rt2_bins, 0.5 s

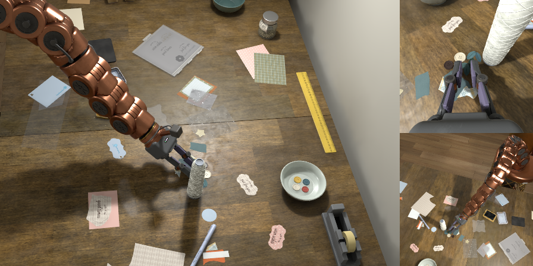R 759 -365 22, 71 -46 -53, -54 -84 0, 16. Camera 553 -1121 1234, 16 58 -80, 98 -15 9

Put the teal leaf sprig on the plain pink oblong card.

0 132 125 125 128 128 128 212
